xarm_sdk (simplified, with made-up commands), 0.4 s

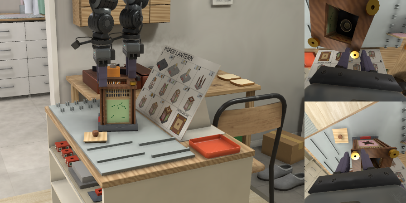R 308 6 958, 0 0 -100, 21 98 0, 35. L 449 74 957, 0 0 -100, 21 98 0, 35. Base. Camera -182 -1397 1362, 42 85 -31, 90 -44 2
right.set_servo_cartesian([308.1, 5.5, 957.5, -179.8, 0.1, 168.1])
right.set_gripper_position(319)
left.set_servo_cartesian([448.6, 73.6, 957.3, 179.9, 0.0, 168.0])
left.set_gripper_position(318)
base.move(0.0, 0.0, 0.0)

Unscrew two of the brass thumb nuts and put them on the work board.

right.set_servo_cartesian([307.5, 6.3, 957.4, -179.8, 0.1, 163.5])
left.set_servo_cartesian([449.0, 72.8, 957.0, 179.9, 0.0, 163.5])
left.set_gripper_position(319)
base.move(-0.1, 0.0, 0.0)
